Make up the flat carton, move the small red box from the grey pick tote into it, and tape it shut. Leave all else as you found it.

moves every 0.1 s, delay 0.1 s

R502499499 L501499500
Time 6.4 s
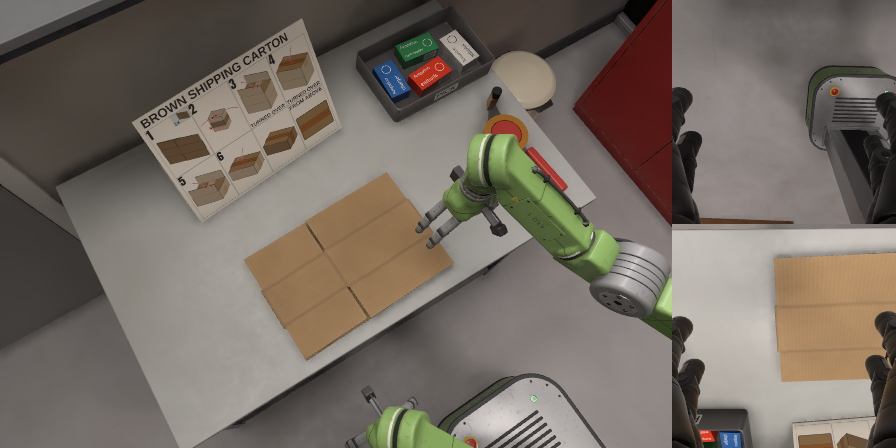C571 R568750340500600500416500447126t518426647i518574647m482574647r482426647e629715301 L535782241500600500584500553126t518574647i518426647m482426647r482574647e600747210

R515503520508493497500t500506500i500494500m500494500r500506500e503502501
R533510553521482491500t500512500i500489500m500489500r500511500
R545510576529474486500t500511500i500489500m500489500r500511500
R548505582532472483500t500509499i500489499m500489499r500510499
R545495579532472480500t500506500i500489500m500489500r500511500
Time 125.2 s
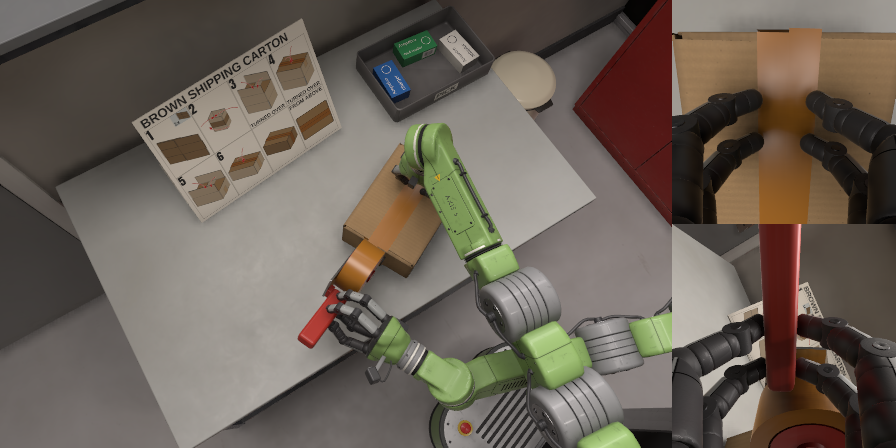C571 R510754297416500554523410536016t519483645i518514645m482513644r482482646e638757279 L556776372510598518584502446030t518523647i518477647m482476647r482521646e582712290

R505504506e504499503 Le499505499
R504517504504500498500i500470484m500475486e502503502 Lr500509503
R503528503 L502508496
R503525504501501500500
R510506514492501505500 Lr500509503
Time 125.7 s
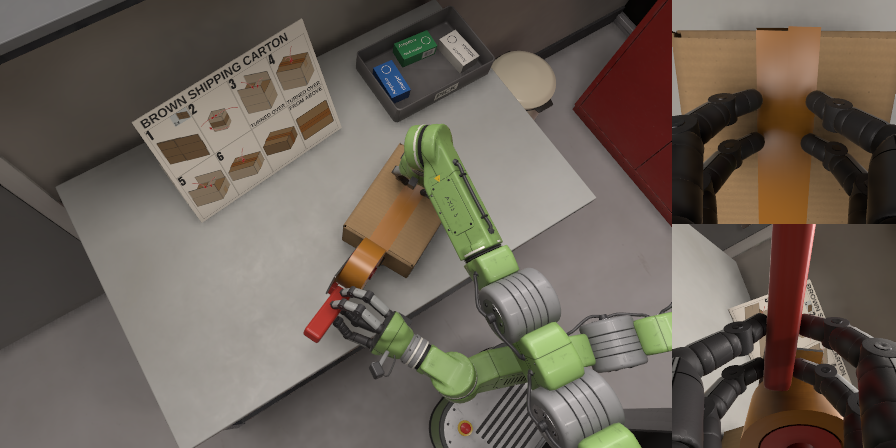C571 R511759299415500553521408533016t520484645i518516645m482511644r482480646e640758280 L556776371510598518584501446030t518523647i518477647m482477647r482522646e582712290

R517481526483501512500
R523469534479501515500m500477487r500535482 Lr500510503
R524472533480500514500
R516483522488500508500
R507493510
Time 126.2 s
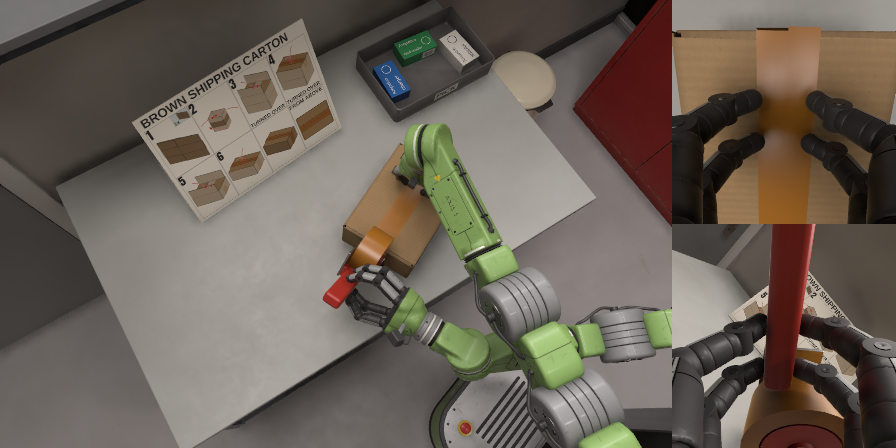C571 R519753310415500553537428559016t520484645i518516645m482512644r482480646e648761285 L556776371510598518584501446030t518523647i518477647m482477647r482522646e582712290

R502500504502502499500 Lr500511503
hold
Lm500501500
R499502499 Lr500511503
R487503481504501497500
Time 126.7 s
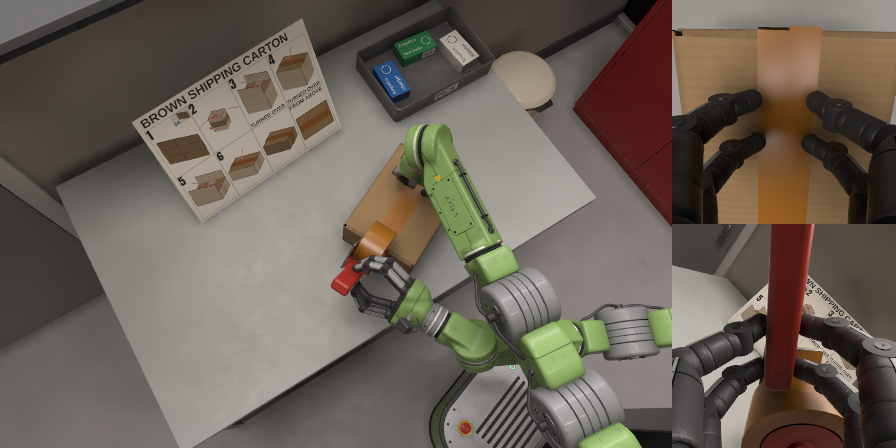C571 R520751312416500554540433563016t520484645i518516645m482512644r482480646e649762286 L556776371510598518584501446030t518523647i518477647m482478647r482522646e582712290

R473504461507502495500 Lr500512503
R468499453513501491500t499520491i501470485m501475487r501536481
R472497458518500488500 L502505497m500500501
R482496472521500486500e479483487 L503492497500501499500m500499500r500512503e500503501
R491498483522500485500e487485492 L501477499501501501500r500512503e499504500
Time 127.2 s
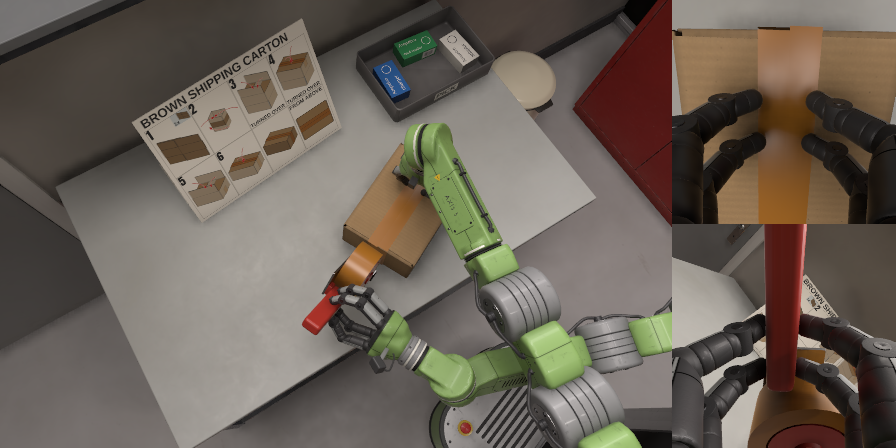C571 R508752296417500555534420550016t519484645i518515645m482513644r482482645e636757278 L556776371510598518584501446030t518523647i518477647m482478647r482522646e582712290

R501500497522499484500t499520490i501470484m501474486r501534482 L485465509508501508500r500503501
R509503508522499485500 L467463516515501514500r500493498
R516508520519500487500 L453466514518501514500r500490498
R521511529515500490500 L445467507517501510500r500492498
R526511537511500491500i501470484m501474486r501535481 L442471493514502504500
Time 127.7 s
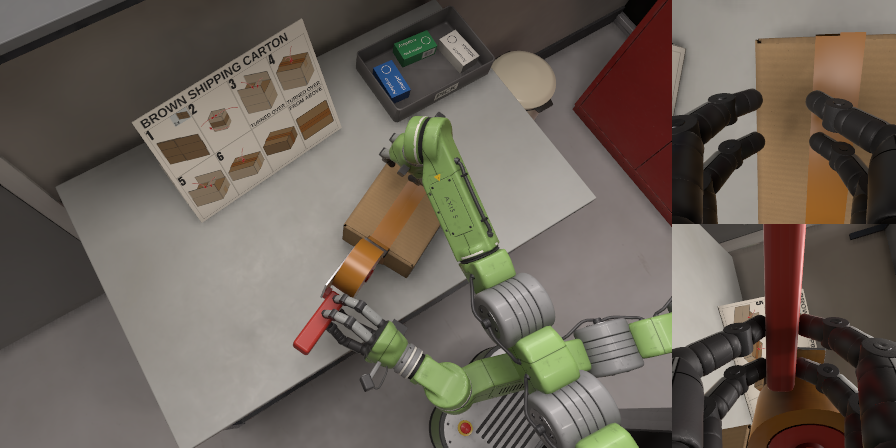C571 R509753296416500555511402517016t518484645i518515645m482513644r482482645e637755278 L544762376497594533581521446030t518523647i518477647m482477647r482527648e580716287

R529509542509500492500 L444475479511503499500
R532505545507500492500i501470485m501475487r501534482 L451480466509503497500
R534502546505500491500 L459484459507502497500
R535498548502500489500 L468491454504501497500
R535496549500500488500i501470484m501475486r501535481 L475495452502501496500
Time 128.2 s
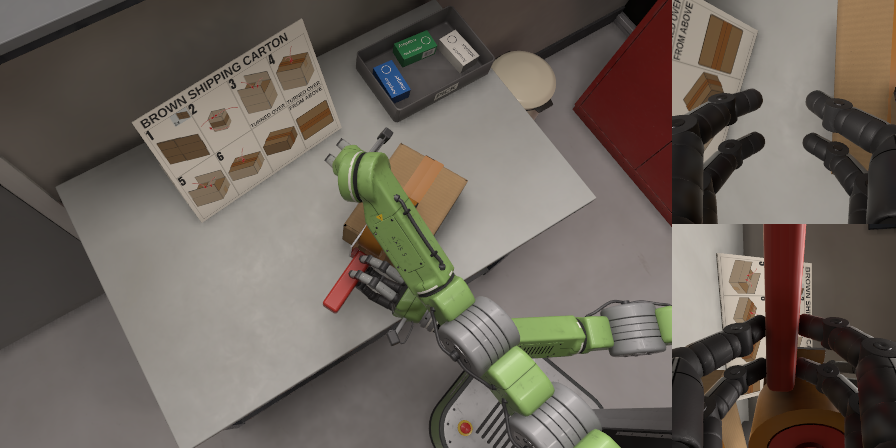C571 R523758318416505554496400504016t518484645i518515645m482513644r482482645e653758287 L517750365498587550579532448030t518523647i518477647m482477647r482523647e565717276

R535493550498500487500i501470484m501475486r501535481 L483500449502502494500
R535493550496501485500i501470485m501474487r501535481 L490505448503503491500
R536493549493501484500e512485509 L499510446503503488500
R538496546492500482500e506496510 L507512449502502487500
R541500540494497479500i501470484m501474486r501534481e504501510 L508508467
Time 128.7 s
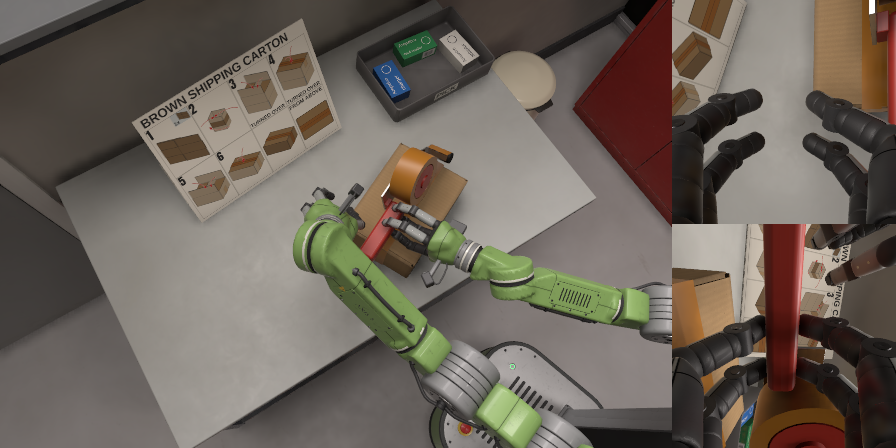C571 R540757344420529553473404511016t518484645i518515645m482514645r482482645e665750292 L509750340510583555581525447030t518523647i518477647m482477647r482523647e559726260

R545504536498494476500 L505503487500501496500
R549509532501491475500i501470484m501473485r501534481
R551513529503489474500
R552516526503488473500
R552515525503487473500
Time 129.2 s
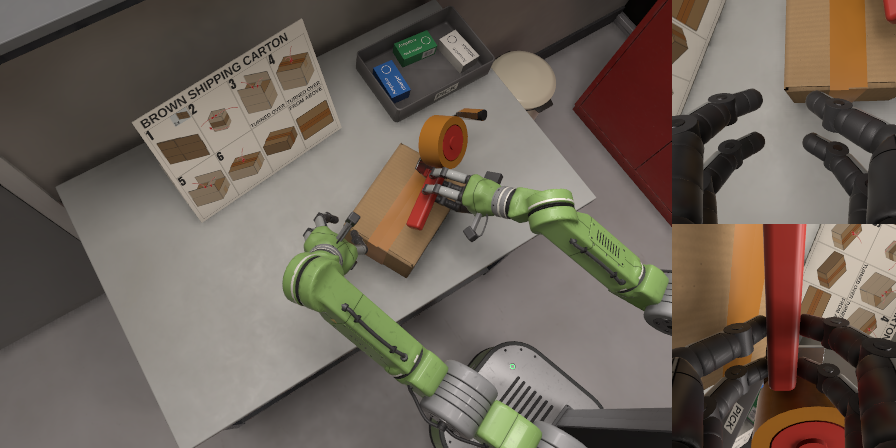C571 R563762362433561542436423509016t518484645i518515645m482514645r482482645e668747296 L511752331517581556582520446030t518523647i518477647m482477647r482523647e559730254

R553516525502486474500
R553516525500485475500
R553517526499484476500
R552516527498483476500
R552517526497482477500i501470484m501472484r501533482
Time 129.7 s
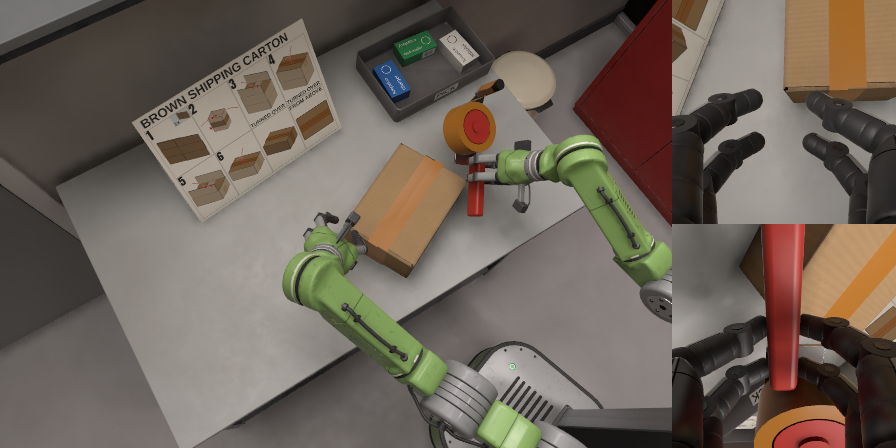C571 R590771376455585528411457487016t518484645i518515645m482515645r482483645e667745304 L511753331517581556582520446030t518523647i518477647m482477647r482523647e559729255

R552517526496482478500t500519491i501470484m501471484r501533482
R553517526495482479500
R551516526495481479500
R546519523494480480500
R540521520493481482500
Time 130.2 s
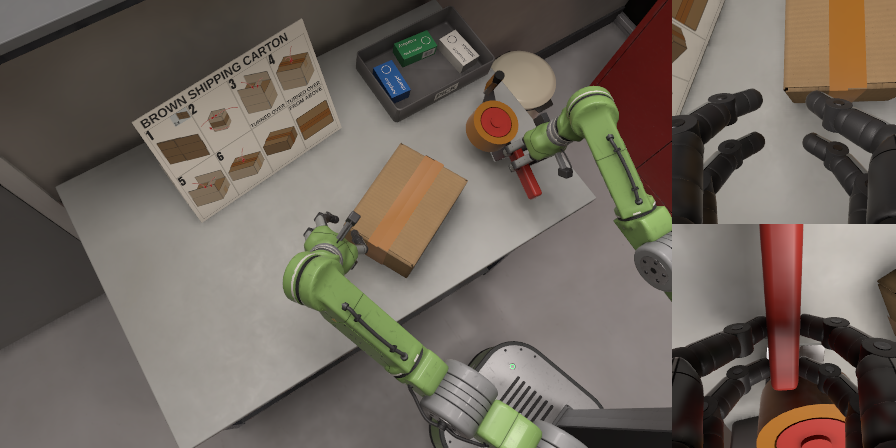C571 R617781389484598509410489458016t518484645i518516645m482515646r482484645e664739318 L511753331517581556582520446030t518523647i518477647m482477647r482523647e559729255

R530523514495488488500
R521523509i501470484m501470483r501532482
R511523503501499499500
R505520500
R501512498
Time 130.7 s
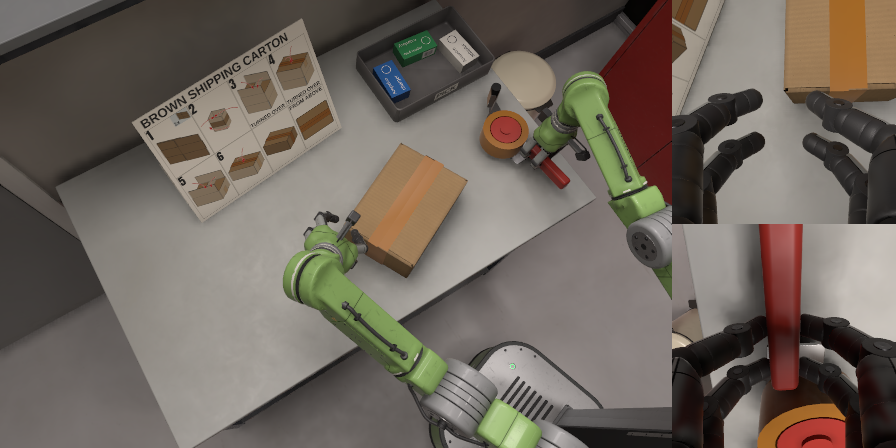C571 R632794396500600499418500442016t518484645i518516645m482516646r482484645e664741327 L511753332517581556582519446030t518523647i518477647m482477647r482523647e559730254

Re498520503
Re498517504
Re497516505
Re497516505 L501499499
Re497516505
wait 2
